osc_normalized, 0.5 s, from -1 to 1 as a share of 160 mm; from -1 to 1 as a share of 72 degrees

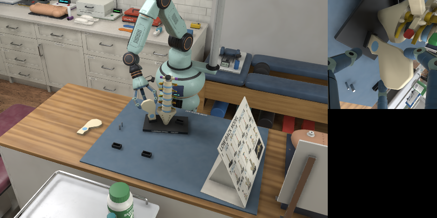R 486 -10 133, 35 52 -78, 73 37 57, 80, tips 0 -48 147, 42 25 146, -41 24 146. Base. Camera 1744 541 1054, -77 -28 -57, -36 93 3

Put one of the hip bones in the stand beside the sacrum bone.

[-0.008, -0.010, -0.008, 0.000, 0.000, 0.000, 0.01, 0.000, -0.043, -0.002, 0.040, 0.021, 0.026, -0.053, 0.031, 0.030, 0.000, 0.000, 0.000]
